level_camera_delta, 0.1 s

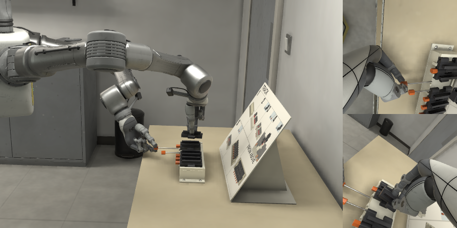R 85 527 1533, 1 100 3, 10 -3 99, 3, tips 16 37 134, 26 57 135, 7 56 135, -11 46 60. L -47 601 1542, 71 27 -65, 4 -94 -35, 0, tips 17 -39 134, 18 -59 135, 7 -48 68, -11 -46 60. Base. Camera 645, 1 30 96, 100 -2 0

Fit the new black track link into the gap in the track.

R497514489500487500497t499515495i498493497m499492496r500500500 L501502500500500500500t497468485i506531483m500500500r500501501 B500500500
